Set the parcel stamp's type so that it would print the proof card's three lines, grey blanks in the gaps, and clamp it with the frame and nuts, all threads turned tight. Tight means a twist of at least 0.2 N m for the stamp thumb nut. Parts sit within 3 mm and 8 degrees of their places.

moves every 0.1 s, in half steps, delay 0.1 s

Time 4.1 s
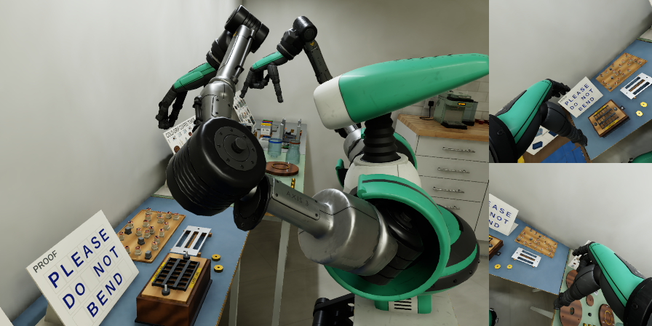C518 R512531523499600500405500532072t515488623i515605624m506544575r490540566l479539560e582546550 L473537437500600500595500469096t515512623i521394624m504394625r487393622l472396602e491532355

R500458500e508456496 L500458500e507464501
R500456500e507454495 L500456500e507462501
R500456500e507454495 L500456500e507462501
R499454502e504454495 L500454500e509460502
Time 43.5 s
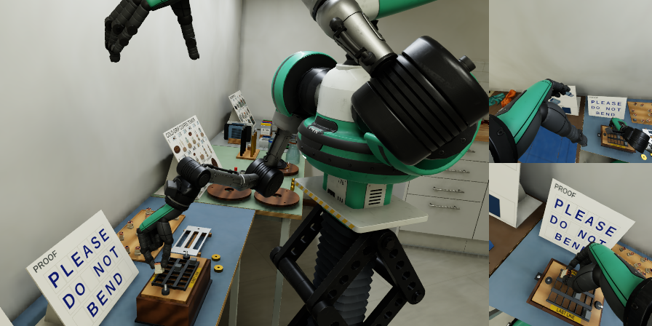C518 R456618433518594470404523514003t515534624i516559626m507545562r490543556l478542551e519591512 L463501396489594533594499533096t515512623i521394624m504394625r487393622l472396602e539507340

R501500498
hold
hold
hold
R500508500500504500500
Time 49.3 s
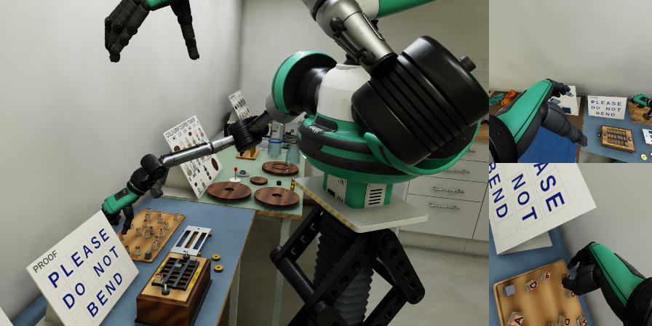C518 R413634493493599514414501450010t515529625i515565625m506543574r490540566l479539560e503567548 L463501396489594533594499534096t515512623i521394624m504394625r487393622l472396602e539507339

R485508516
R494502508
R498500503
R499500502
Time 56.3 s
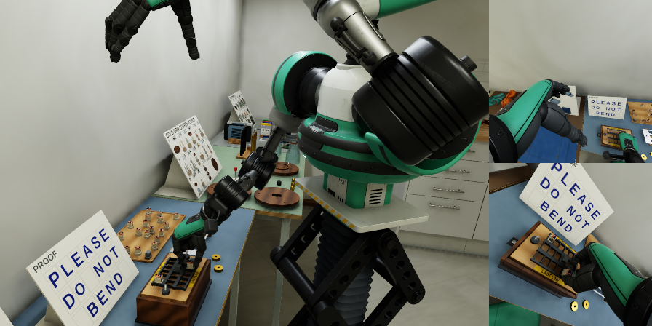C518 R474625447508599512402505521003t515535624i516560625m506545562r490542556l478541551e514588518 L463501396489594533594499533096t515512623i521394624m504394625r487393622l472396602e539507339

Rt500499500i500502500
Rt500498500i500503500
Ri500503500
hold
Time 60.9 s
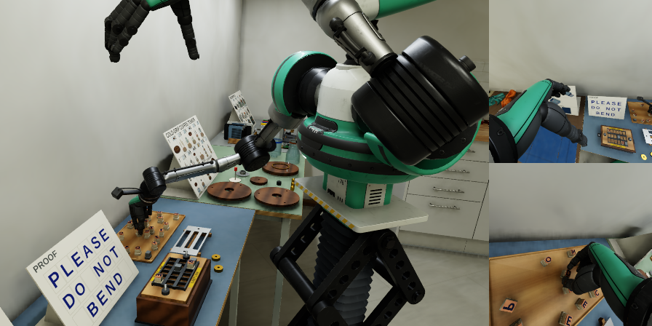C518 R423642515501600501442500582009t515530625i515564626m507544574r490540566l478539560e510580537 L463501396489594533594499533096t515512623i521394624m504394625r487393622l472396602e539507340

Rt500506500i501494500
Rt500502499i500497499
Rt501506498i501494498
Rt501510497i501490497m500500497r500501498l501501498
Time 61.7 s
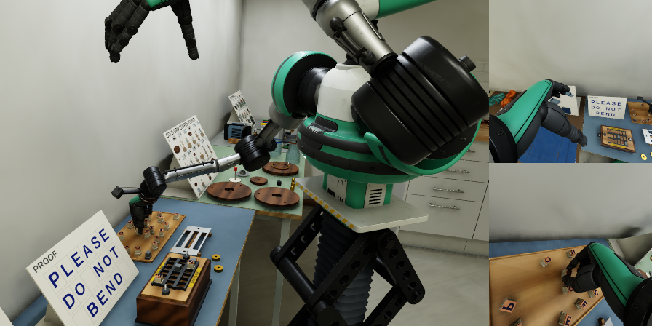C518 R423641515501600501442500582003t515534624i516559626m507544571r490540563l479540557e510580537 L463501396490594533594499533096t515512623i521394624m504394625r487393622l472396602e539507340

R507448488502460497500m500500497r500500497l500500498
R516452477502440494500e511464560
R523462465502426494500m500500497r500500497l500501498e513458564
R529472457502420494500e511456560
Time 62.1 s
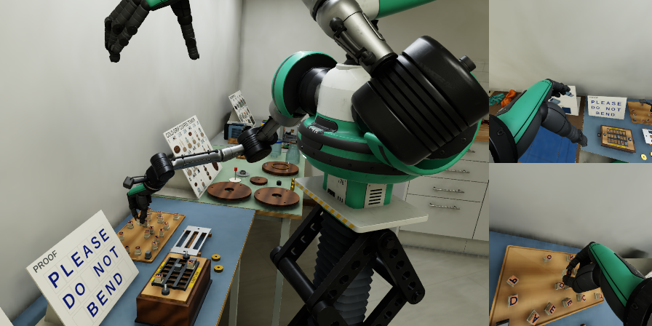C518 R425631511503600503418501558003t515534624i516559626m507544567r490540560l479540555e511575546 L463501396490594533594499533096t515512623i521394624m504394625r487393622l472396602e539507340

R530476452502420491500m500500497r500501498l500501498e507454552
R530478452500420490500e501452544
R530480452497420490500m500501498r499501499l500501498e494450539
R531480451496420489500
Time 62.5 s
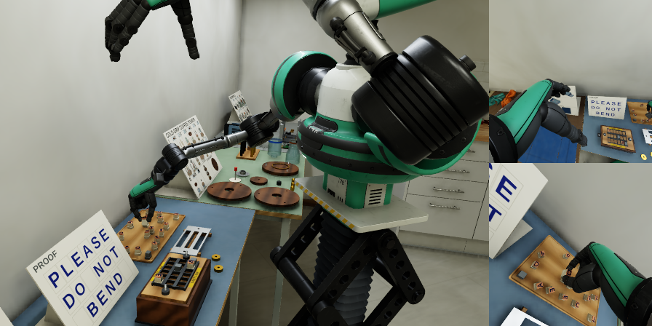C518 R432626502507599507400507502003t515534624i516559626m507544564r490541558l478541552e513565557 L463501396489594533594499533096t515512623i521394624m504394625r487393622l472396602e539507340

R530478452497420488500m500501499r500501499
R530478452497420488500
R530480452494420488500
R530480452493422487500r499501499
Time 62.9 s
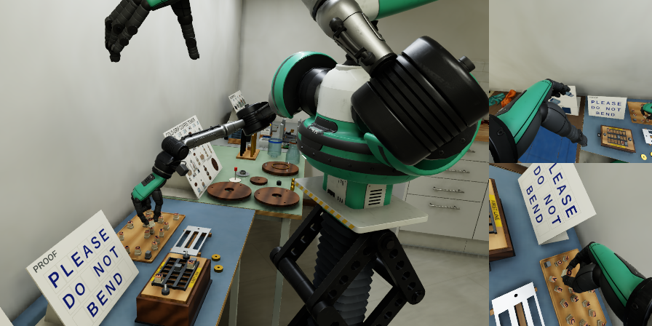C518 R439622492511599511418516446003t515534624i516559626m507545563r490542557l478542551e510556562 L463501396489594533594499533096t515512623i521394624m504394625r487393622l472396602e539507340

R529480454494422485500
R529482451492422484500
R530484450492422484500
R531486451491420483500
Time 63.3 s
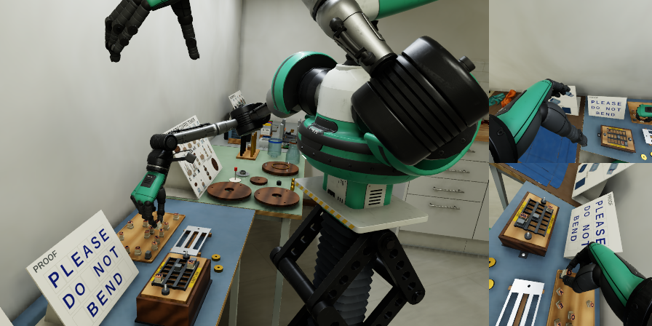C518 R446618482515598515463519409003t515534624i516559626m507545563r489542556l478542551e504557558 L463501396489594533594499533096t515512623i521394624m504394625r487393622l472396602e539507340

R531488451491420483500
R533490449489422481500
R533492449491424480500
R533496449489424481500
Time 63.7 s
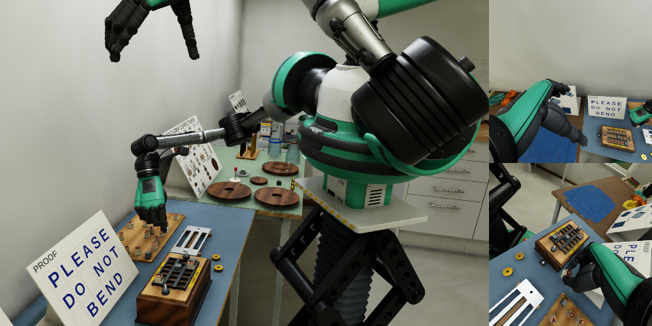C518 R453616471520597517523513404003t515534624i516559626m507545563r489542556l478542551e495563545 L463501396489594533594499534096t515512623i521394624m504394625r487393622l472396602e539507340

R533498449489422481500
R533500449488422480500
R533500449487424477500e462494403
R533500452486430479500e462478413
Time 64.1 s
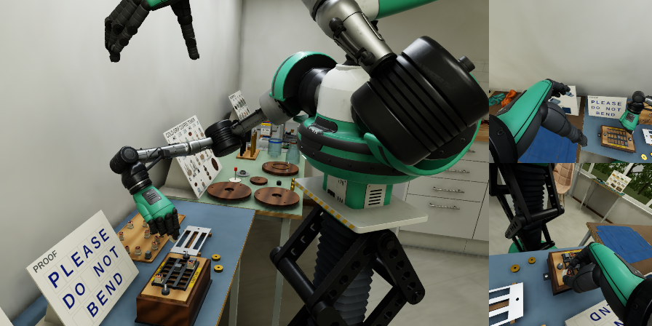C518 R460615460523595521573497432003t515534624i516559626m507545563r489542556l478542551e486566526 L463501396489594533594499534096t515512623i521394624m504394625r487393622l472396602e539507340

R529502457487436482500e463468422
R523506465490448484500e470468432
R518508474492460488500e479474443
R511510483495476493500e490484461
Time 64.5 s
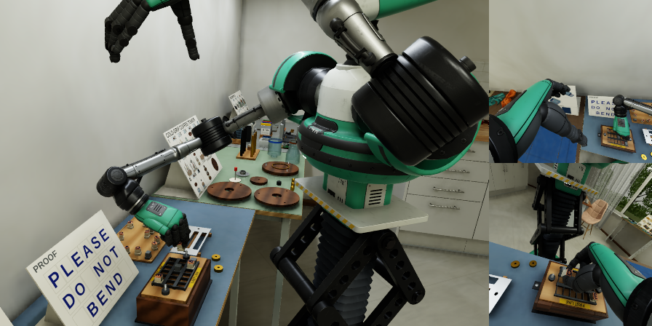C518 R466616452527593524594481470003t515534624i516559626m507545563r489542556l478542551e478560509 L463501396490594533594499534096t515512623i521394624m504394625r487393622l472396602e539507340

R506512492498488496500e495492478
R504510498e496494489
R501504498500498500500e497494498
Re497496500
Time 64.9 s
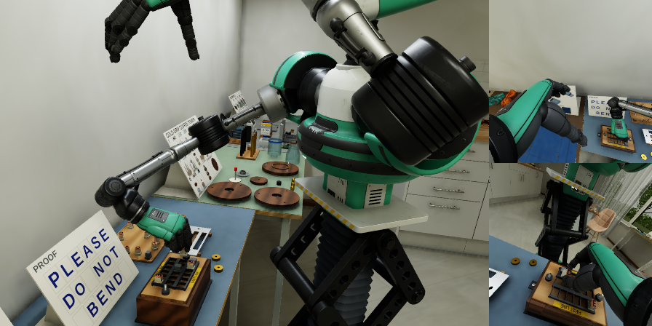C518 R467618450527593525595478479003t515534624i516559626m507545563r489542556l478542551e477558503 L463501396490594533594499533096t515512623i521394624m504394625r487393622l472396602e539507340

hold
hold
hold
hold
R498500506500506500500
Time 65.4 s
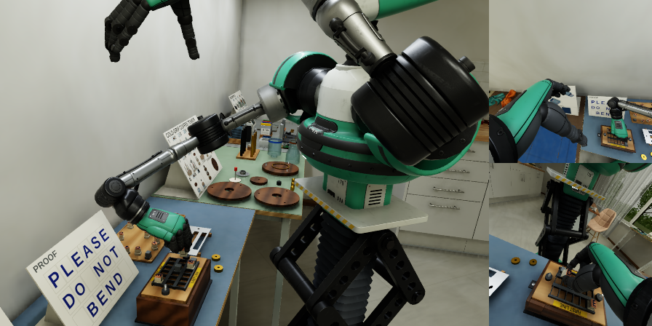C518 R467618450527593525595478479003t515534624i516559626m507545563r489542556l478542551e476557503 L463501396489594533594499533096t515512623i521394624m504394625r487393622l472396602e539507340

R497504510502510501500
R498510509
R500516503
R500518500
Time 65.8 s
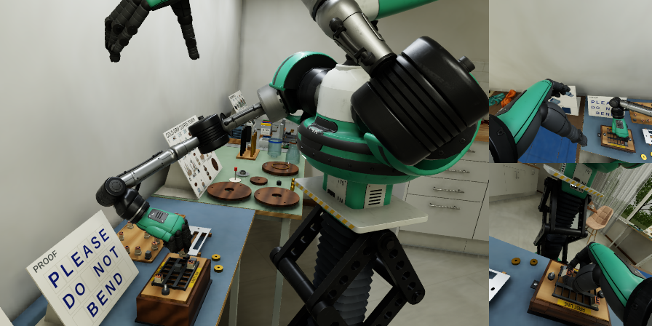C518 R467620452528593525594479475003t515534624i516559626m507545563r489542556l478542551e477558505 L463501396489594533594499533096t515512623i521394624m504394625r487393622l472396602e539507340

R500516500
R500514500
R500510500
R497506498t502513496r500501500
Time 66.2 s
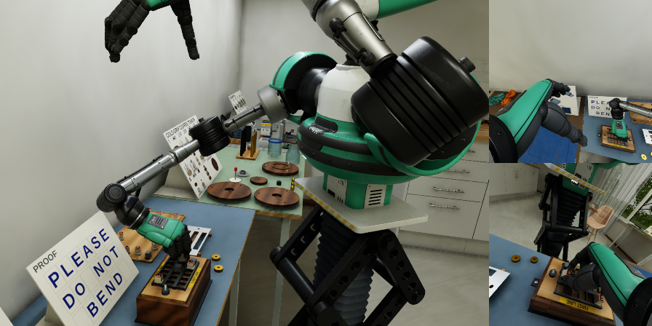C518 R467623452528593525594478475003t515534624i516559626m507545563r489542556l478542551e477559503 L463501396489594533594499533096t515512623i521394624m504394625r487393622l472396602e539507340

R495502496498500503500
R497500500490500510500
R503500505479502517500
R508502509477502520500
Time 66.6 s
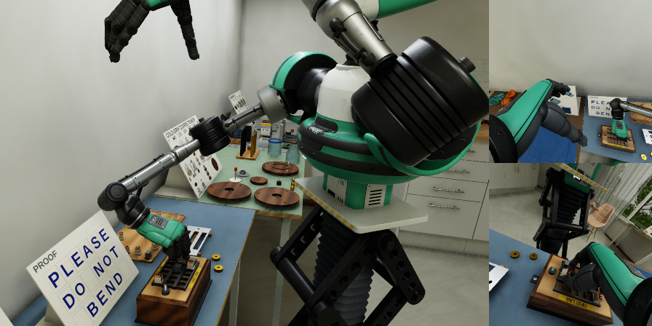C518 R466624451523595520595482476003t516535624i516559626m507545563r490543556l478542551e477559505 L463501396489594533594499533096t515512623i521394624m504394625r487393622l472396602e539507340

R507504511479500519500
R505504507484500513500
R502504504491500505500
R500502503
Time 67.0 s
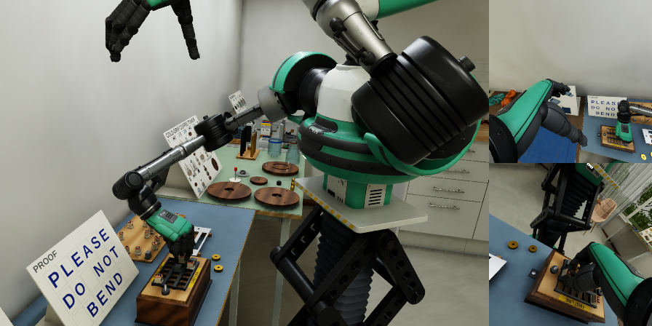C518 R467625453512599506597490478003t516534624i516559626m507545563r490543556l478542551e479560517 L463501396489594533594499533096t515512623i521394624m504394625r487393622l472396602e539507340

hold
R500500500498502499500
hold
R500500500500500500500t501509497i501491497
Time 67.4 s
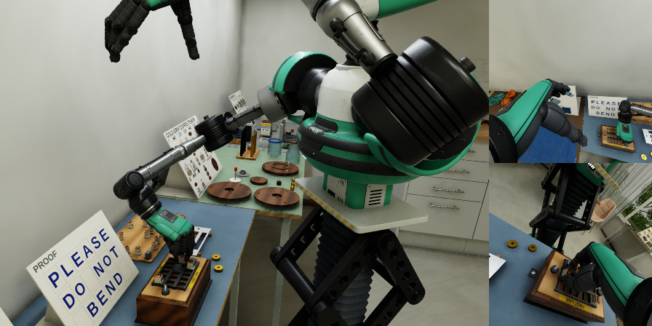C518 R467625453512599505597489477003t515534624i516559626m507545563r490543556l478542551e480560519 L463501396489594533594499533096t515512623i521394624m504394625r487393622l472396602e539507340

Rt500503499i500497499
Rt500499500i500501500
Rt500499500i500501500
Rt500498500i500501500
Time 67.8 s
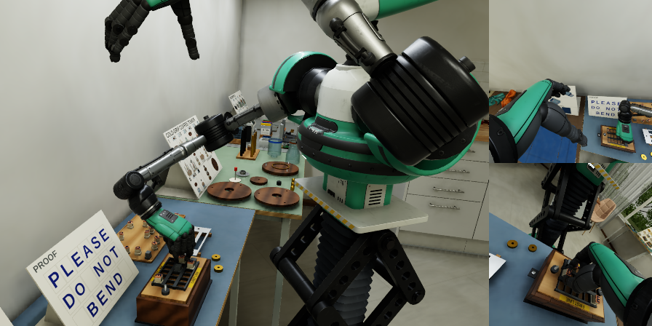C518 R467625453512599505597489477005t515533624i515561626m507545563r490543556l478542551e479560519 L463501396489594533594499533096t515512623i521394624m504394625r487393622l472396602e539507340

Rt500498500i500502500
Rt500496500i499504500
Rt500497500
hold
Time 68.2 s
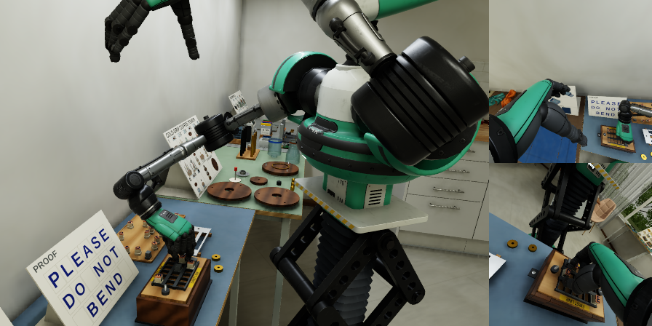C518 R467625453512599505597489477009t515530624i515563626m507545563r490543556l478542551e479560519 L463501396489594533594499533096t515512623i521394624m504394625r487393622l472396602e539507340

Ri500502500
Ri500502500
R500500500
R499500502
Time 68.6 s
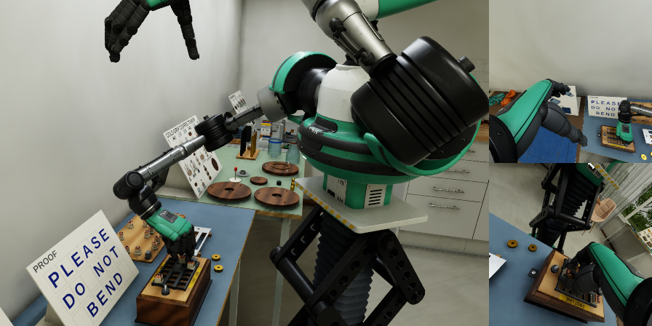C518 R467625453512599505597489477011t515529624i515564625m507545563r490543556l478542551e479560519 L463501396490594533594499533096t515512623i521394624m504394625r487393622l472396602e539507340

R497498500
R497498500i499502500
R497498500i500501500
R499494502m500500501r500499501l500500501
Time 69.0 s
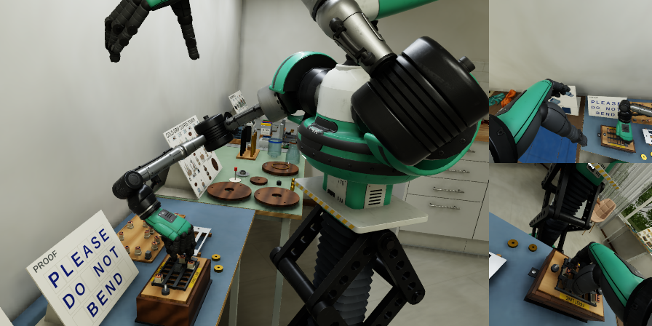C518 R466625453512599505597489477012t515529624i515566626m507545563r490543556l478542551e479560518 L463501396489594533594499533096t515512623i521394624m504394625r487393622l472396602e539507340

R500486500i500499500m500500502r500499502
R499476502m500501503r500500503l500500503
R492466514500506500500m500499506r500499504l501498504
R484464530500514503500i500499500m499500504r500499502l500499503e499476540
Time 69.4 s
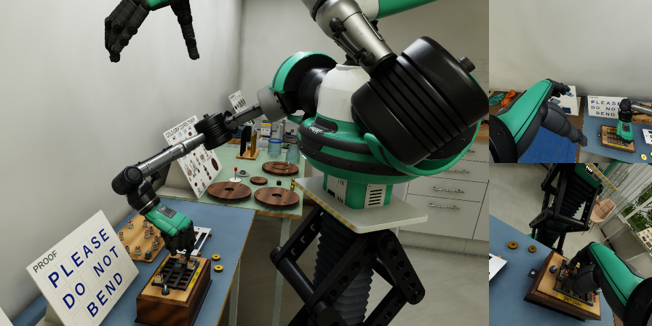C518 R466621453512599505597489477012t515529624i515565626m507546566r490542559l478542553e479559519 L463501396489594533594499533096t515512623i521394624m504394625r487393622l472396602e539507340

R466476555501524506500m499497505r500497504l501497504
R452490577501532506500m500499504r500498504l501498503
R446506590502536504500m500499504l501499503
R443514590502538507500r500500502
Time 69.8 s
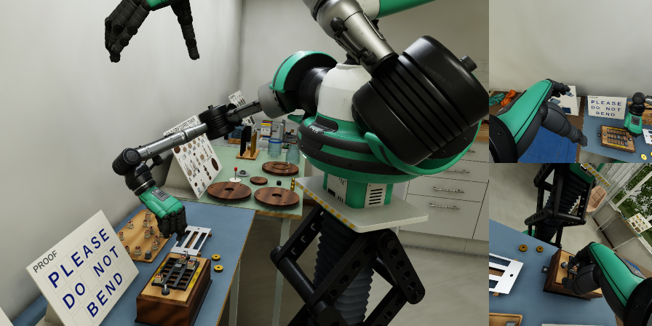C518 R458617466509600504591493458010t515529624i515565626m507543572r490539564l479539558e480554531 L463501396489594533594499533096t515512623i521394624m504394625r487393622l472396602e539507339

R446530587502538507500m500500502r500500502l500500501
R448544581499538507500r500501502
R456554572499536507500
R461556561501532506500e513502518
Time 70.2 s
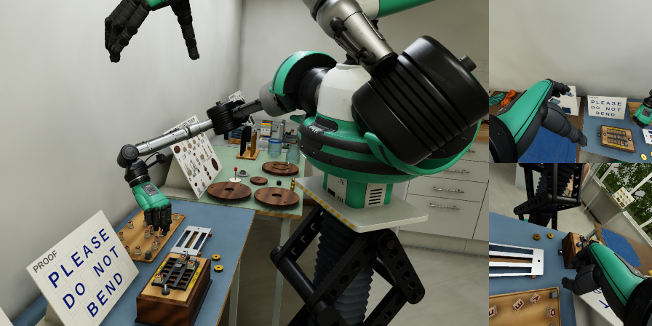C518 R446625484505600502575497434010t515529624i515565626m507543574r490540566l478539559e486553542 L463501396489594533594499533096t515512623i521394624m504394625r487393622l472396602e539507339

R470550548501526506500
R476538537499520504500
R486526524500514503500
R493516512
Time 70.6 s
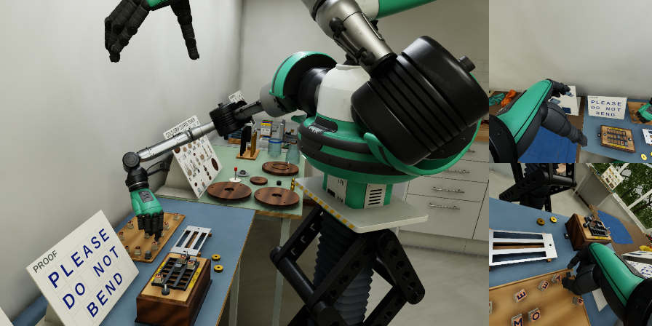C518 R440636495503600501561500421010t515529624i515565626m507543574r490540566l478539559e488554544 L463501396489594533594499533096t515512623i521394624m504394625r487393622l472396602e539507340

R498506506499502502500
R498502503
hold
R500500500
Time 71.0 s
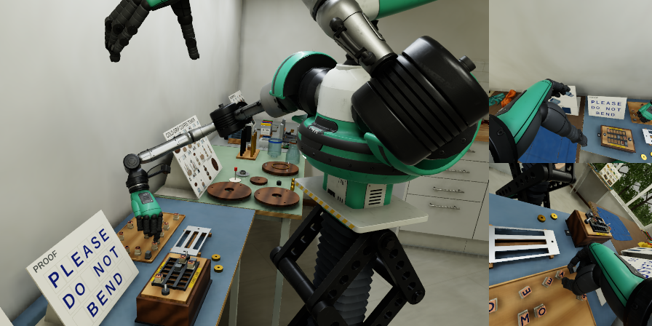C518 R439637495502600501561499420010t515529624i515565626m507543574r490540566l478539559e488555544 L463501396489594533594499533096t515512623i521394624m504394625r487393622l472396602e539507340

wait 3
R504508501500498500500
R508516503501496498500
R506522502501496498500
R504524501
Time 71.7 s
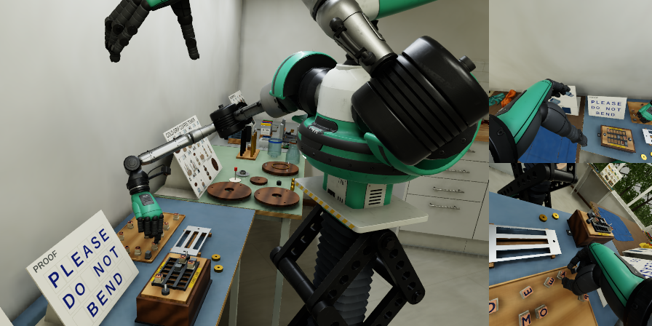C518 R440638496502600501562500421010t515529624i515565626m507543574r490540566l478539559e488555543 L463501396489594533594499533096t515512623i521394624m504394625r487393622l472396602e539507340

R502520501
R500512500t500503500i500496500
Rt500505500i501494500
R500502500t500505500i501494500
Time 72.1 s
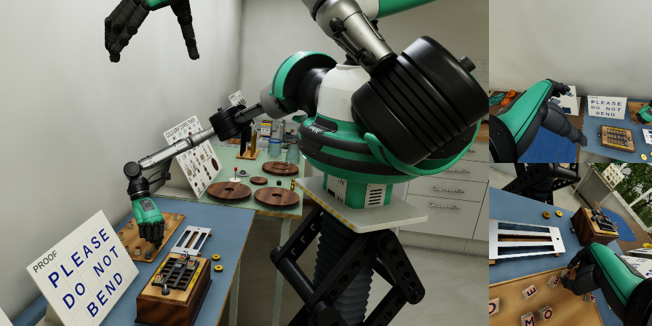C518 R441642496503600501563499422009t515529624i515564626m507543574r490540566l478539559e488557541 L463501396489594533594499533096t515512623i521394624m504394625r487393622l472396602e539507340

Rt500505500i501494500
Rt500502499i500497499
Rt501506498i501493497m500500499r500500498l501501499
Rt501511496i502489496m500500497r500500497l501501497
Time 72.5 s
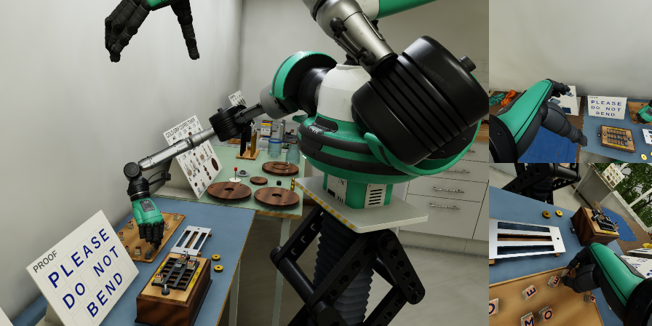C518 R441643496503600501563500422004t515532625i516559626m507543574r490540566l478539559e488558541 L463501396489594533594499533096t515512623i521394624m504394625r487393622l472396602e539507340

Rt501512496i502489496
R500496500m500500497r500500497l501500497
R500486500m500500497r500500497
R500472500499502502500m500500497l500500498
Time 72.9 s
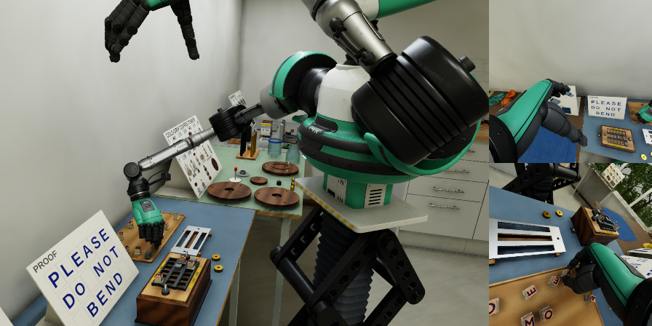C518 R441642496503600502563500422003t515534624i516559625m507543571r490540562l479539556e488557542 L463501396490594533594499533096t515512623i521394624m504394625r487393622l472396602e539507340

R502454497497514500500m500500497r500500497l500500498
R505444491497532498500
R507442478494552495500m500500497r500501497l500501498e526468554
R512448466492564494500e532464556
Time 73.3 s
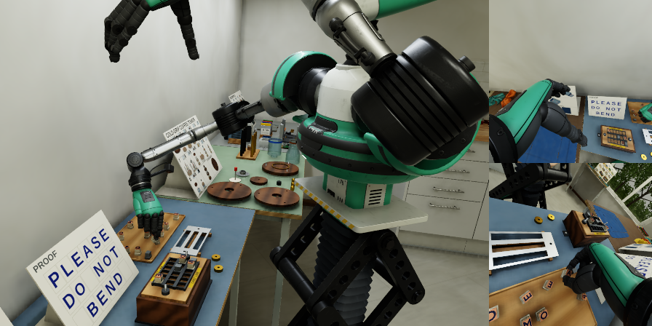C518 R441634495503600500553499415003t515533624i516558625m507544568r490540560l479540554e491554548 L463501396490594533594499533096t515512623i521394624m504394625r487393622l472396602e539507340

R516454457492570491500t502511497m500500497r500501498l500501498
R517458450493574489500
R517462450493574489500
R517464450494572488500m500501498r500501499l500501499
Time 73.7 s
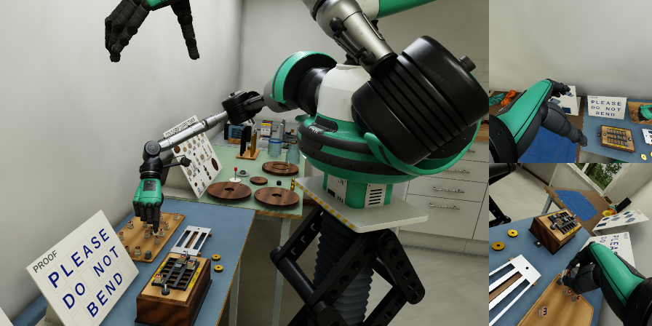C518 R444623484507600493498493400003t515533624i516558625m507544564r490541557l478541551e499544561 L463501396490594533594499533096t515512623i521394624m504394625r487393622l472396602e539507340

R517472450494564488500
R517478452494558488500
R516482454497556488500r499501499
R516486454497554488500
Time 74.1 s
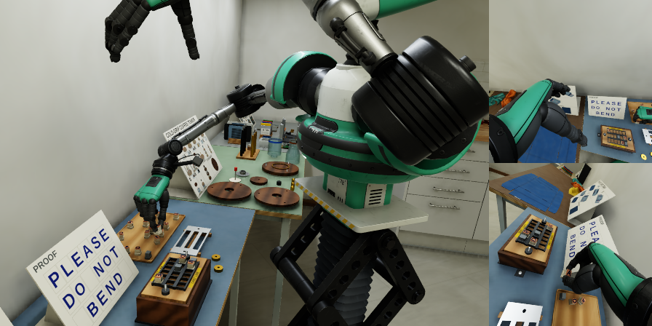C518 R447618475509599487457493410004t515533624i516558625m507545563r490542556l478542551e501541563 L463501396490594533594499533096t515512623i521394624m504394625r487393622l472396602e539507340

R517490452496552486500e502526491
R518494448498558483500e505552484
R519498444499566482500e501568470
R517498440501572480500
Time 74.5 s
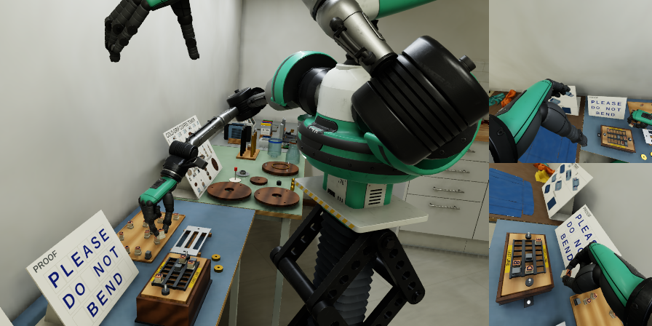C518 R451616464513597481424498435004t515533624i516558625m507545563r490543556l478542550e501546562 L463501396489594533594499533096t515512623i521394624m504394625r487393622l472396602e539507340

R516498438501572480500
R516500441501568480500
R518504445502562478500
R516506454502552481500
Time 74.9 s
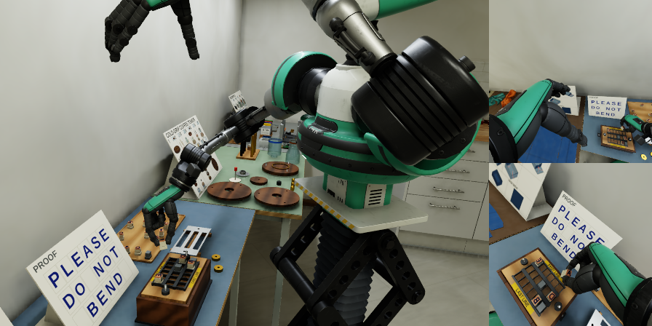C518 R455615451515595474402511481004t515533624i516558625m507545563r490543556l478542550e499563550 L463501396490594533594499533096t515512623i521394624m504394625r487393622l472396602e539507340

R513508464502540484500
R509510476503526490500
R503512487502514494500
R501510496
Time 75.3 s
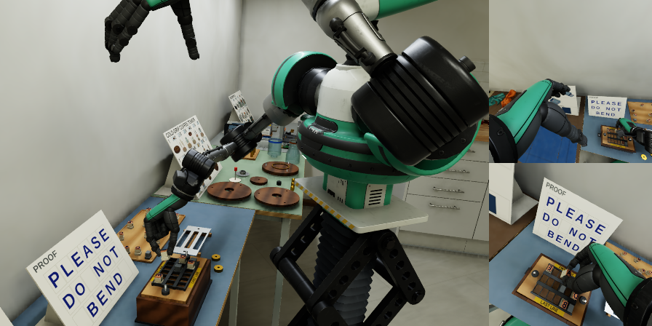C518 R458617442517594470403522513004t515533624i516558625m507545563r490543556l478542550e498573535 L463501396489594533594499533096t515512623i521394624m504394625r487393622l472396602e539507340

R500506500
hold
R501500498
hold
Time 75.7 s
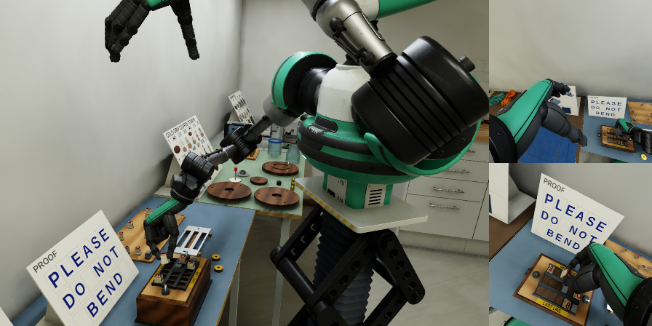C518 R458618442518594470404523514004t515533624i516558625m507545563r490543556l478542550e498573535 L463501396489594533594499533096t515512623i521394624m504394625r487393622l472396602e539507340

hold
hold
R500510500501506498500
R501520498504512498500
R502522497
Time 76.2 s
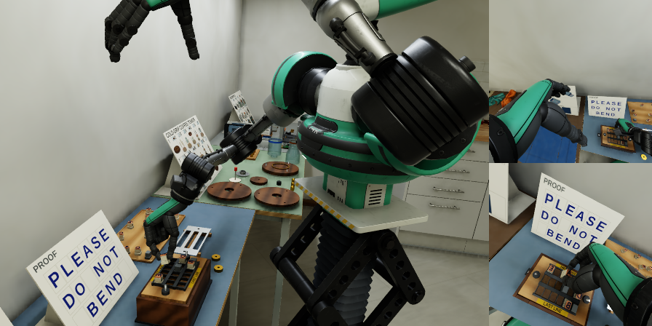C518 R458619442517594470404523516004t515533624i516558625m507545563r490543556l478542550e498574534 L463501396489594533594499533096t515512623i521394624m504394625r487393622l472396602e539507340

R501518498
R500514500
R499510502
R496506505
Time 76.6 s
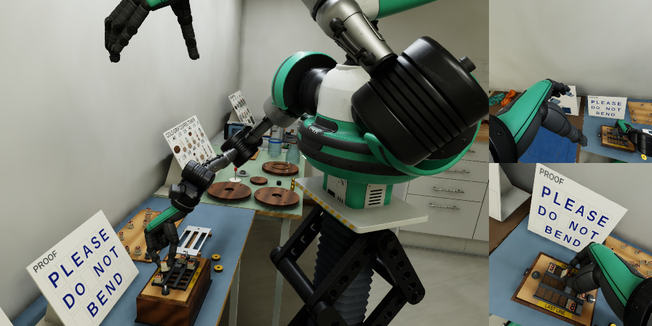C518 R458623441517594471405523520004t515533624i516558625m507545563r490543556l478542550e499575533 L463501396489594533594499533096t515512623i521394624m504394625r487393622l472396602e539507340

R495502506502500501500
R499500502515500504500e487496484
R503502492527500508500
R506504487527500511500
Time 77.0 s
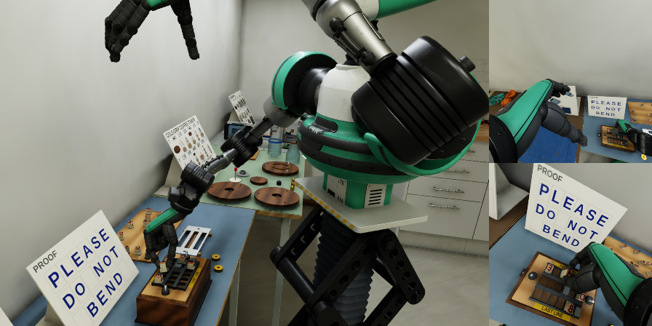C518 R458624442516596475404521521004t515533624i516558625m507545563r490543556l478542550e498575532 L463501396489594533594499533096t515512623i521394624m504394625r487393622l472396602e539507340

R507506488524500512500
R506506492520500511500
R507506495514500508500
R502502497508500506500
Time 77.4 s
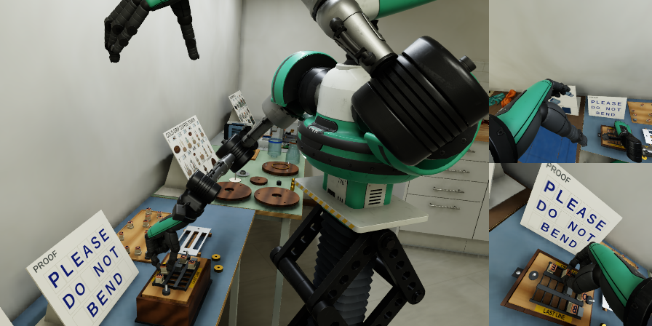C518 R458625441507599493403509523004t515533624i516558625m507545563r490543556l478542550e496577523 L463501396490594533594499533096t515512623i521394624m504394625r487393622l472396602e539507339

R501500498t503512496i501490497
hold
hold
Rt501506499i501495499
